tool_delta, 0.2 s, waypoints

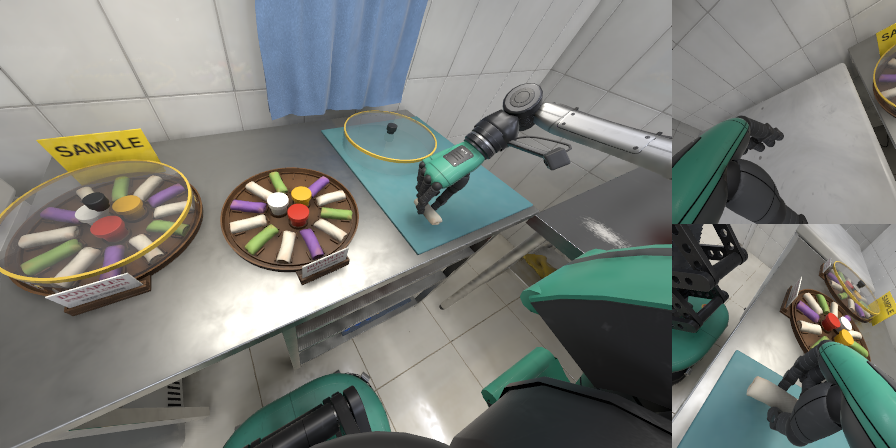R 236 331 332, 0 100 0, -93 0 -37, 10, tips 16 30 124, 16 64 125, 7 45 63, -10 43 56, -22 42 51. L -535 90 -79, 0 100 0, 71 0 -71, 96, tips 15 12 123, 21 -106 124, 4 -106 125, -13 -107 122, -28 -104 102. Base. Head -26 38. Camera 389, 8 77 63, 99 -11 0

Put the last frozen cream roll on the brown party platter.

R466539492500500507490t501512496i502488496m500500500r500500500l500500500 L500499500 B500500500
